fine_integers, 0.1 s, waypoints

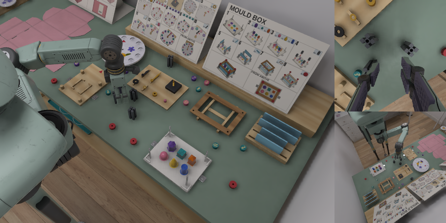R 568 71 102, -1 -1 -100, -64 -77 1, 44. Base. Camera 113 -516 987, 46 36 -81, 61 -79 0
56849,7140,10156,29436,-10716,-39,4379,0,0,0

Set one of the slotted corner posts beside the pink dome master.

57773,11512,9656,29536,-10619,-38,4379,-39,17,6
